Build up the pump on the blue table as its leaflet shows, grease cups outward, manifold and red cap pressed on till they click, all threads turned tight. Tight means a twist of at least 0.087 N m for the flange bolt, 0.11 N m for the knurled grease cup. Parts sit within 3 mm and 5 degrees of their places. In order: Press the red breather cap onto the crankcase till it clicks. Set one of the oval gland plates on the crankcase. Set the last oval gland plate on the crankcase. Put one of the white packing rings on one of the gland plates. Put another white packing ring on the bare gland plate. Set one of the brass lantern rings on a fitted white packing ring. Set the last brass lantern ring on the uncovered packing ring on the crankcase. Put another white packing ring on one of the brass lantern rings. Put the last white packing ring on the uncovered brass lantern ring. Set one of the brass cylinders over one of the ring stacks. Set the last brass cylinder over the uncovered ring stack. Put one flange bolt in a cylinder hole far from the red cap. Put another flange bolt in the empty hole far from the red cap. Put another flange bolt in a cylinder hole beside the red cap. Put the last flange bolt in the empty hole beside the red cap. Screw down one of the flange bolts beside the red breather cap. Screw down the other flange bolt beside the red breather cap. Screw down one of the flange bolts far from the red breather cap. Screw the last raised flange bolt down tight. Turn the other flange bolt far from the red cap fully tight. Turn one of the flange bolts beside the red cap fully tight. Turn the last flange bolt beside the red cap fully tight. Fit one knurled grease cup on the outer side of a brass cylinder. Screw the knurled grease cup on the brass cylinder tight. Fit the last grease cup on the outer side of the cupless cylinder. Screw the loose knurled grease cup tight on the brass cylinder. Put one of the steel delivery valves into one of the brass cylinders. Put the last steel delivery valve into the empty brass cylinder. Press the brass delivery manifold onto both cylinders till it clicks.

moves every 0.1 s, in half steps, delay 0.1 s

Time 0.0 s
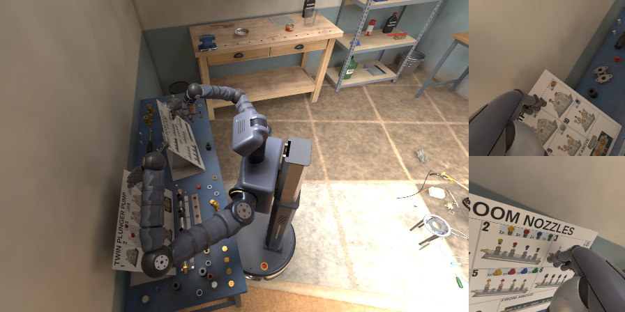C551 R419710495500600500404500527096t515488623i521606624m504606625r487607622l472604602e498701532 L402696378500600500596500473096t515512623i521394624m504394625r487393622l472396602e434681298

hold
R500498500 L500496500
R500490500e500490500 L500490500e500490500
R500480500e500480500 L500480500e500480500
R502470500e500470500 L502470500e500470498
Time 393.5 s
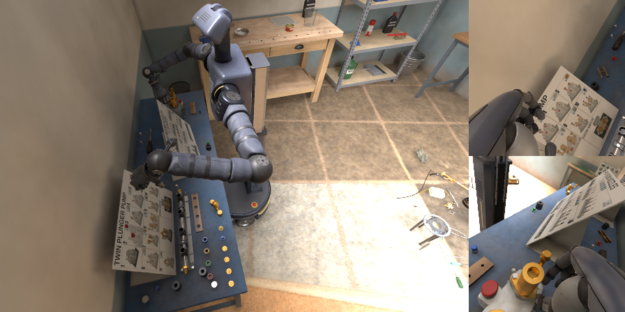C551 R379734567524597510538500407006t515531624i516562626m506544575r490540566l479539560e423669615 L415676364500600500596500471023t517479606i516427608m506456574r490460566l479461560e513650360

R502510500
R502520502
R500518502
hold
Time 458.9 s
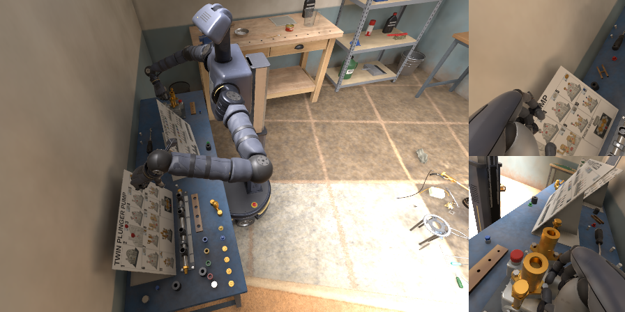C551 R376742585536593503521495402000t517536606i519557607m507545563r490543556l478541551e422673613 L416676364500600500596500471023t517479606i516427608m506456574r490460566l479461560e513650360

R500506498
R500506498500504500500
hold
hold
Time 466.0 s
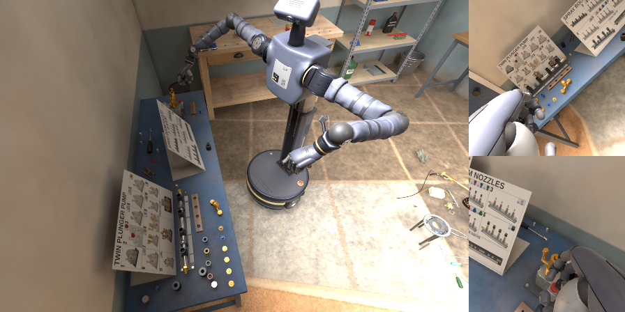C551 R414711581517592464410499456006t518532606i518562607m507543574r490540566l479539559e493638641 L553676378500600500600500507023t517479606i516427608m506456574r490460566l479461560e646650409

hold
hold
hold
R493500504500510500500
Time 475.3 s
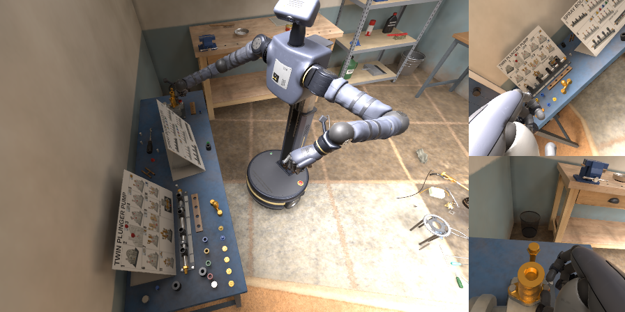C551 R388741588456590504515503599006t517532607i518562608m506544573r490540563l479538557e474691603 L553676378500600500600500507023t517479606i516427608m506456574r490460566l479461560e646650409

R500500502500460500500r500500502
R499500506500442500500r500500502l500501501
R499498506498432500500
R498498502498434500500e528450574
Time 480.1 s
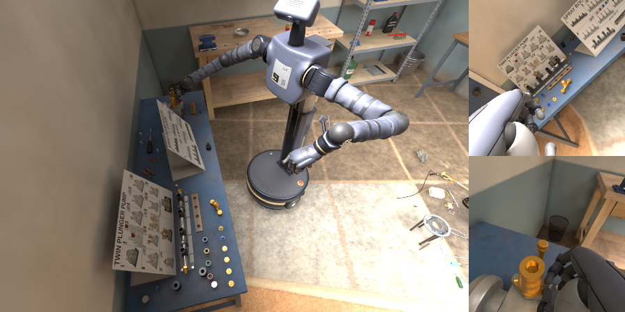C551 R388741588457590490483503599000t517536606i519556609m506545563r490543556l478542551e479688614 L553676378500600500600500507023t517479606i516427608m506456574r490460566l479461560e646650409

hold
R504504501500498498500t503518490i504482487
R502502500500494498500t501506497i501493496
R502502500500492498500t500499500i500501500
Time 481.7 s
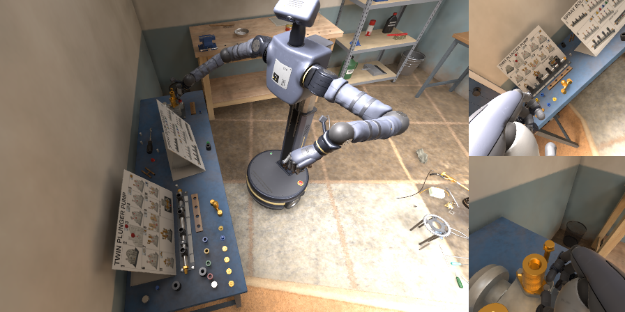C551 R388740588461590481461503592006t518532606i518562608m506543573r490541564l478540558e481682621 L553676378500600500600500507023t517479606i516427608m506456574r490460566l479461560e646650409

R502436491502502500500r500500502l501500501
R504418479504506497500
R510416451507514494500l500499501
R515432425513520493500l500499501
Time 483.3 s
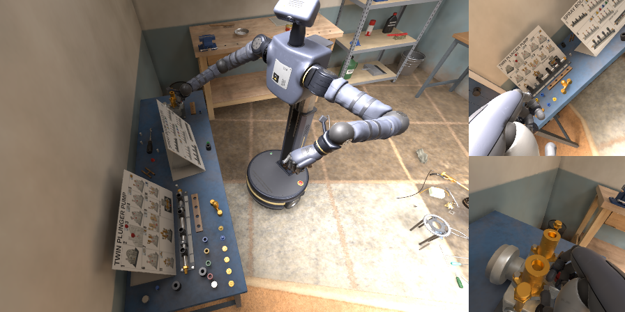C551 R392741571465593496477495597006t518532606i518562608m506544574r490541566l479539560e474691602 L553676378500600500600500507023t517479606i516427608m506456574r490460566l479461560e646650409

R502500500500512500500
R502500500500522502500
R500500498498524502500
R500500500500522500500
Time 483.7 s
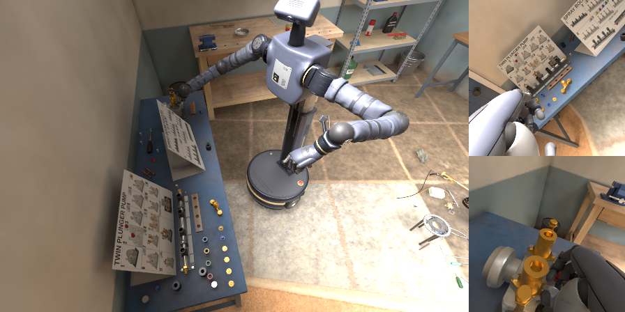C551 R392741571463593500489495599006t518532606i518562608m506544574r490541566l479539560e473693598 L553676378500600500600500507023t517479606i516427608m506456574r490460566l479461560e646650409

R500502500500516500500
R500504500500510500500
R500506500500506500500
hold
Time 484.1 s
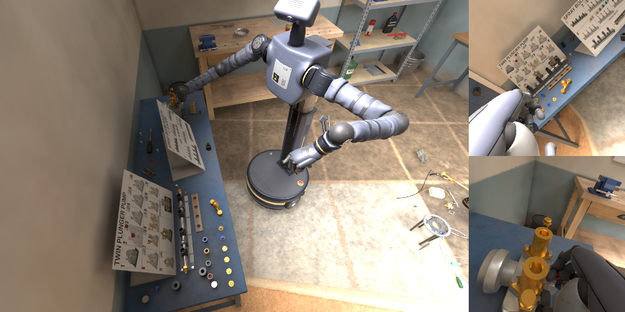C551 R392742571464593504498495600006t518532606i518562608m506544574r490541566l479539560e472693595 L553676378500600500600500507023t517479606i516427608m506456574r490460566l479461560e646650409

R500500500
hold
Rt500504500i501496500
Ri501495500
Rt500504500i501495500
Rt499498500i500495500
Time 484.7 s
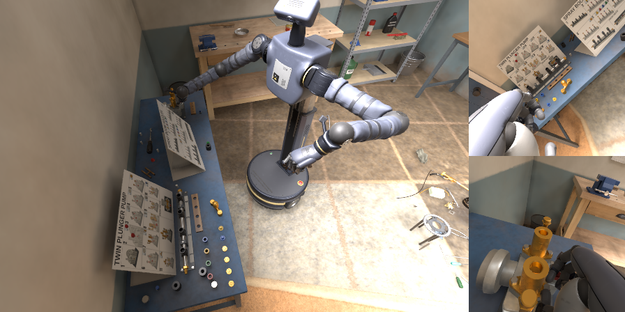C551 R392742571464593504498495600001t518534606i519558608m506544574r490541566l479539560e472693594 L553676378500600500600500507023t517479606i516427608m506456574r490460566l479461560e646650409

Rt500497500i500495500
Rt500502498i500496497r500500499
Rt502514493i503488491m500500497r500500497l500500498
Rt502519490i503485488l501500497
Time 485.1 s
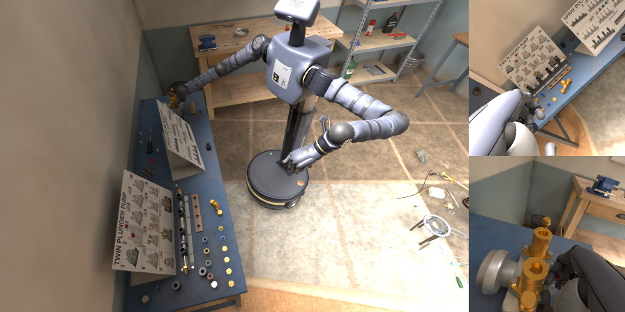C551 R392741571464593504498495600001t518533606i519555607m506544574r490541566l479539560e472693595 L553676379500600500600500507023t517479606i516427608m506456574r490460566l479461560e646650409

Rm500500497r500500497
Rt502520488i504482487m500500497r500500497l501501497
Rt502516491i502484490m500500497
Rt502511494i502488493m500500497r499500497l500500498
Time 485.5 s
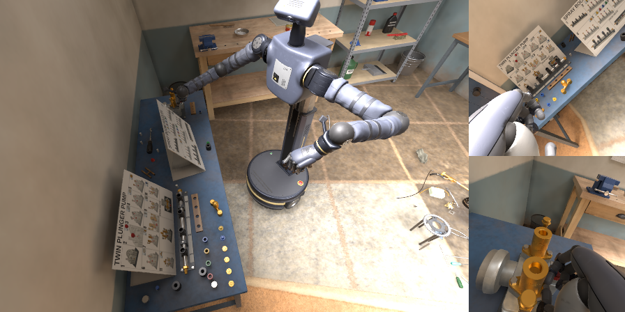C551 R392741571464593504498495600000t517535606i519555608m506544570r491541562l479540556e472693595 L553676378500600500600500507023t517479606i516427608m506456574r490460566l479461560e646650409

Rt502513493i502487492m500500497r499500497l500500498
R500502500500502500500t503517490i503484489m500500497l500500498
R500504500500516500500t503519488i504482487m500500497r500501497l500501498
R500506498500530500500t503522486i504480485m500500497l500501498
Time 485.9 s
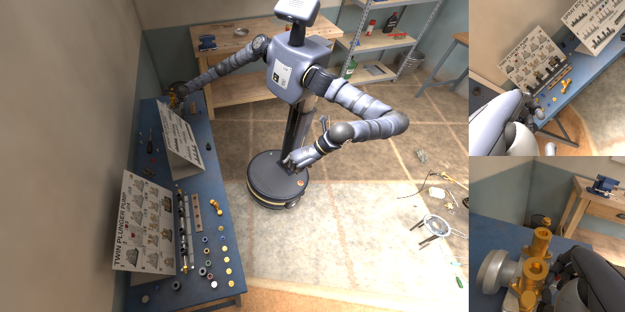C551 R392741571464593504500495600000t517535606i519555608m506544566r490540559l479540553e471694593 L553676378500600500600500507023t517479606i516427608m506456574r490460566l479461560e646650409

R500506498500538500500t504523484i505479483
R500506498500538498500t505524484i505478483m500501498r500501499l500501499
R500506498500530498500i505478482l500501499
R500506498502520500500t505524483i505477482r500501499
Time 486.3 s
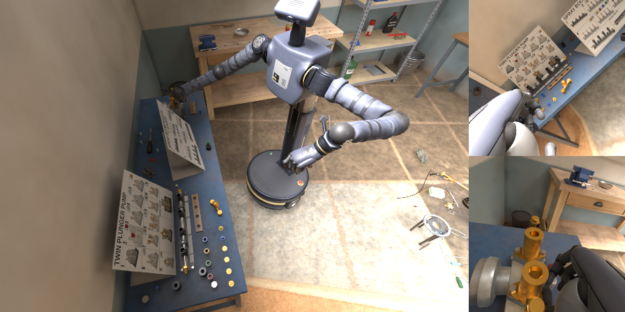C551 R392741571466593513526496597000t516535606i519555608m506544563r490542557l478541552e468693583 L553676378500600500600500507023t517479606i516427608m506456574r490460566l479461560e646650409

R500506500502510500500
R500506500500504500500
hold
hold
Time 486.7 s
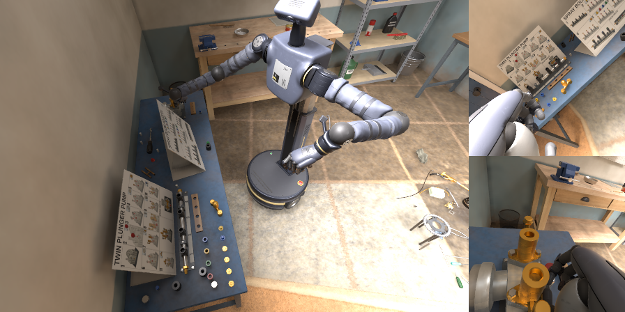C551 R392741571467593515532496595000t516535606i519556608m506545563r490542556l478542551e468693581 L553676378500600500600500507023t517479606i516427608m506456574r490460566l479461560e646650409

R502504500500496498500t503513493i502487492e500496508
R502502500500492498500t500500499i500499500
R502502500502490500500t500498500i500501500
R502502500500490500500t499497500i499503500
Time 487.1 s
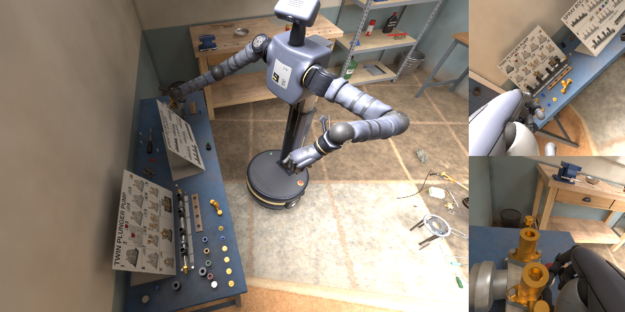C551 R392741571467593514529496596000t516535606i519555609m506545563r490542556l478542551e468692583 L553676378500600500600500507023t517479606i516427608m506456574r490460566l479461560e646650409

R500502500500488500500t499496500i499505500
R498498502500486500500t500497500
R498496502500478500500t501500500i500503500m500499503r500499502l500499502
R498498502500472500500m500499507r500499504l501498503
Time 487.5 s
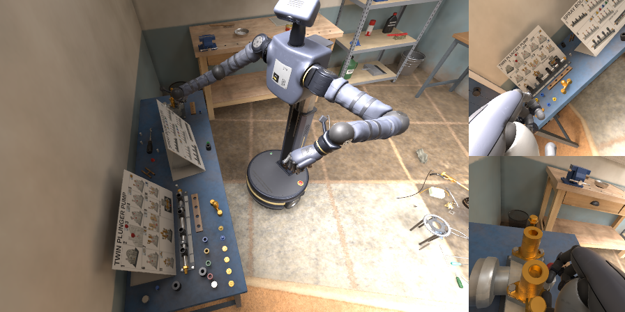C551 R392741571466593511519496598006t516531606i518560609m506545563r490542556l478542551e469693587 L553676378500600500600500507023t517479606i516427608m506456574r490460566l479461560e646650409

R501500504500466502500i500501499m500499508l501498505
R501498504500460502500t501501500m500500506r500499506l500499503
R500498502500450500500m500500505
R498500502500442500500r500499505l500500502e520478576
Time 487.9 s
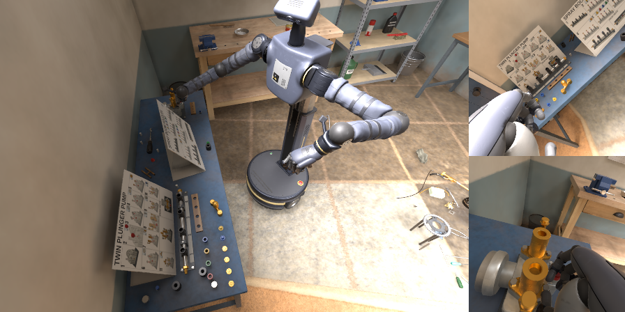C551 R392741571463593502492495600005t517532606i518561608m506544571r490540562l478540556e473693599 L553676378500600500600500507023t517479606i516427608m506456574r490460566l479461560e646650409

R499500504500440500500r500500502
R501498504500442500500r500500502
R500498502500448500500l500500502
R498498500498456500500
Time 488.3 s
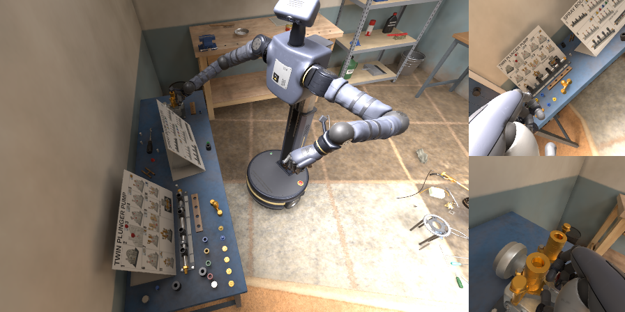C551 R392741571466593487451494587005t517533606i518562608m507543574r490540566l478539557e478686614 L553676378500600500600500507023t517479606i516427608m506456574r490460566l479461560e646650409

R498498500498464500500
R498500502500470500500l501500501
R500504502500478500500
R500504500500486500500
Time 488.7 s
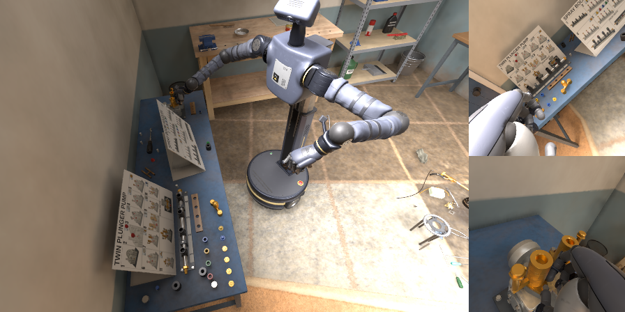C551 R392741571471593479431495572005t517533606i518562608m507543574r490540566l479539559e480682620 L553676378500600500600500507023t517479606i516427608m506456574r490460566l479461560e646650409

R500504500
hold
Ri499499500
hold
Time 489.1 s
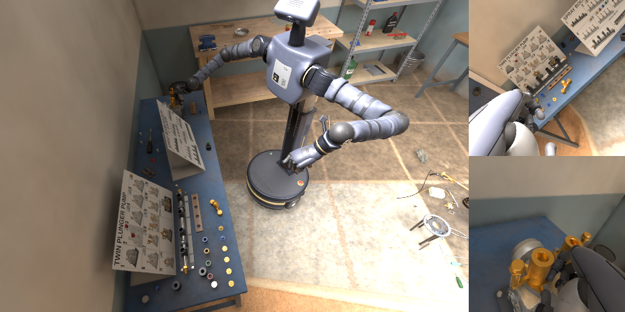C551 R392742571472593477428495569005t517533606i518561608m507543574r490540566l479539559e480681620 L553676378500600500600500507023t517479606i516427608m506456574r490460566l479461560e646650409

Rt500504500i500496500
Ri500495500
Rt500504500i501495500
Rt500498500i501495500
Ri500497500
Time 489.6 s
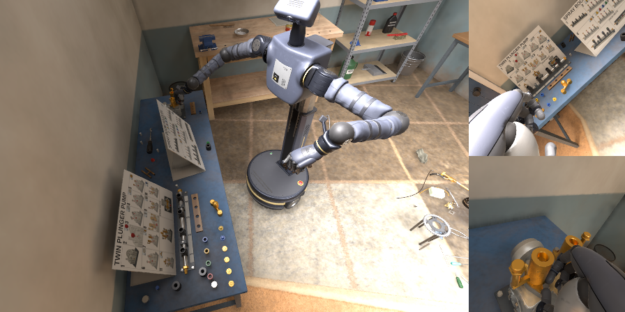C551 R392742571471593477428495569000t517535607i519557608m507543574r490540566l479539559e480682620 L553676378500600500600500507023t517479606i516427608m506456574r490460566l479461560e646650409

Rt501507495i501492495m500500499r500500498l500500499
Rt502518489i503485488m500500497r500500497l500500497
Rt503524484i505479483
Rm500500497r500500497l501500497
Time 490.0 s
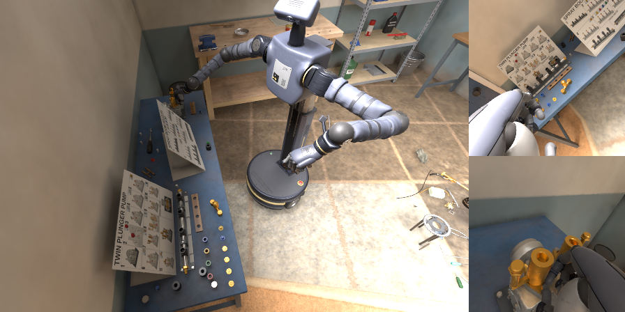C551 R392742571471593477428495569000t518535606i519556608m507544572r490540564l479539558e480681620 L553676378500600500600500507023t517479606i516427608m506456574r490460566l479461560e646650409

Rt503525484i505477482m500500497r500500497l501501498
Rm500500497r500500497l501501498
Rm500500497r500500497l500500498
hold
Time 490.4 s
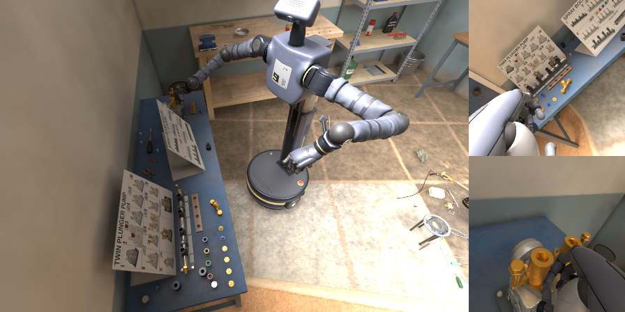C551 R392741571471593477428495569000t517536606i519556609m507544568r491540561l479540555e480681620 L553676378500600500600500507023t517479606i516427608m506456574r490460566l479461560e646650409

R498502498500502500500i506476480m500500497r500500497l500500498
R498504498500516500500
R497506496500530500500m500500497r499501498l500501498
R499506496500538500500e486526462
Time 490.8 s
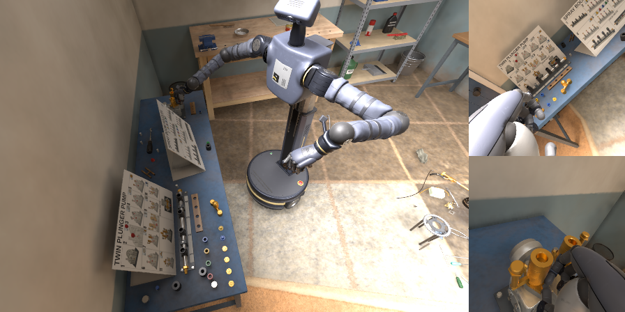C551 R392741571470593479433495574000t517536606i518556609m507544565r491540558l479540553e479684617 L553676379500600500600500507023t517479606i516427608m506456574r490460566l479461560e646650409

R500506498500540498500
R500506498500540498500t505524483m500501499r500501499l500501499
R500506498500540500500
R502506498500540500500
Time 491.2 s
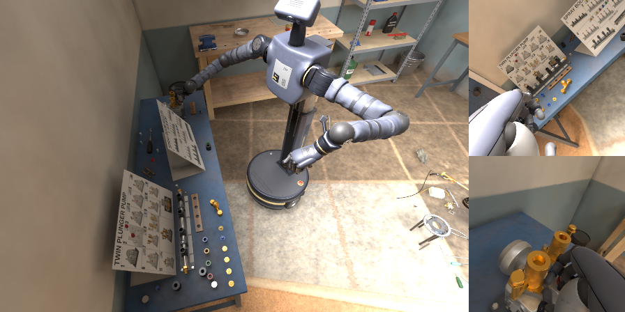C551 R392741571465593488457495590000t516536606i518556609m507544563r490541557l478541551e476689609 L553676378500600500600500507023t517479606i516427608m506456574r490460566l479461560e646650409

R502506500500536500500r500502499
R504506499500532498500
R504506499500528498500
R504506499500522500500
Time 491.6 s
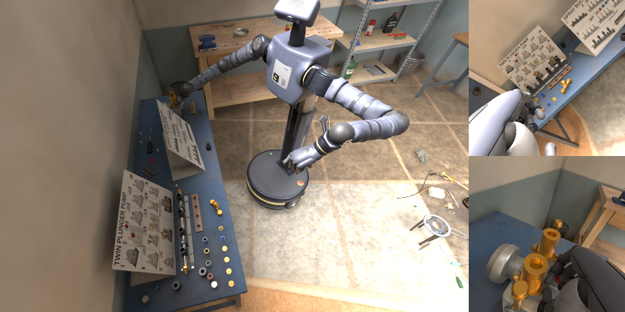C551 R392741571463593497480496598000t517536606i519556609m507545563r490543556l478542551e474692601 L553676378500600500600500507023t517479606i516427608m506456574r490460566l479461560e646650409

R504506499502518500500
R504506499502518498500
R504506499500518498500
R504506499500516500500
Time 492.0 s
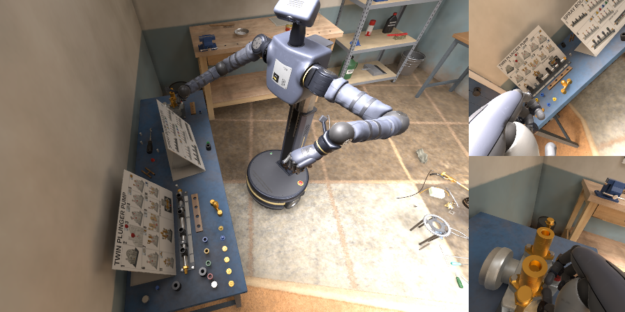C551 R392741571464593502493495600000t517536606i519556609m507545563r490543556l478542551e472693596 L553676378500600500600500507023t517479606i516427608m506456574r490460566l479461560e646650409

R504506499500516500500
R504506499500516498500
R504506499500518498500
R504506499500518500500
